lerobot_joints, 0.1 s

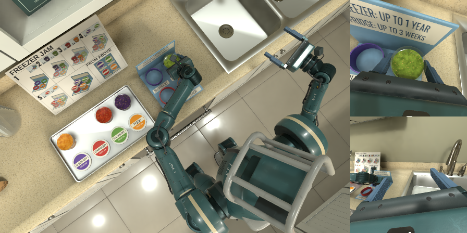R joints -7 27 57 139 -100 70 -25, 376 -396 294, 97 25 -7, 26 -95 16, 110. L joints 76 -4 -94 62 -148 67 81, 632 -77 52, 73 0 -69, 0 -100 0, 79. Torso joints 447. Base. Camera 258 185 1239, 13 -10 -99, -60 -80 0
{"right_j1.pos": -6.7, "right_j2.pos": 27.3, "right_j3.pos": 57.2, "right_j4.pos": 138.7, "right_j5.pos": -100.1, "right_j6.pos": 69.6, "right_j7.pos": -25.4, "right_grip.pos": 100, "left_j1.pos": 76.2, "left_j2.pos": -3.8, "left_j3.pos": -94.2, "left_j4.pos": 62.3, "left_j5.pos": -147.5, "left_j6.pos": 67.4, "left_j7.pos": 81.4, "left_grip.pos": 72, "t1.pos": 447.4, "forward.pos": 0.0, "left.pos": 0.0, "turn_left.pos": 0.0}

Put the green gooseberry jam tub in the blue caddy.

{"right_j1.pos": -6.7, "right_j2.pos": 27.3, "right_j3.pos": 57.2, "right_j4.pos": 138.7, "right_j5.pos": -100.1, "right_j6.pos": 69.6, "right_j7.pos": -25.4, "right_grip.pos": 100, "left_j1.pos": 76.3, "left_j2.pos": -3.7, "left_j3.pos": -94.1, "left_j4.pos": 62.4, "left_j5.pos": -147.4, "left_j6.pos": 67.5, "left_j7.pos": 81.3, "left_grip.pos": 86, "t1.pos": 447.4, "forward.pos": -0.1, "left.pos": 0.1, "turn_left.pos": 0.0}
